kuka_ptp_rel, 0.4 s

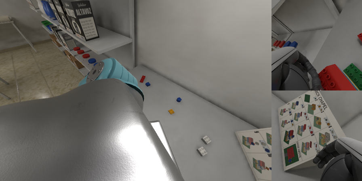R joints 90 77 -80 125 -111 61 -145, 469 -301 236, 0 0 -100, 96 29 0, 51, tips 15 14 124, 21 80 125, 4 79 125. L joints -46 1 68 131 21 -75 52, 28 590 79, 1 2 -100, 6 -100 -2, 0, tips 18 -43 103, 19 -54 103, 7 -44 66. Torso joints 291. Base. Head 78 49. Camera 91 75 583, 14 65 -75, 98 -21 0

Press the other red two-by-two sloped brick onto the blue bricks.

R: PTP_REL {A1 -0.09, A2 0.19, A3 -0.04, A4 -0.06, A5 0.08, A6 -0.24, A7 -0.21}
R: GRIP(51.1)
L: PTP_REL {A1 -0.65, A2 1.02, A3 1.63, A4 1.37, A5 1.69, A6 -2.10, A7 0.25}
L: SET_thumb({thumb_x -1.1, thumb_y 11.6, thumb_z 7.2})
L: SET_index({index_x -2.0, index_y -11.0, index_z 6.8})
L: SET_middle({middle_x 0.1, middle_y -0.1, middle_z 7.8})
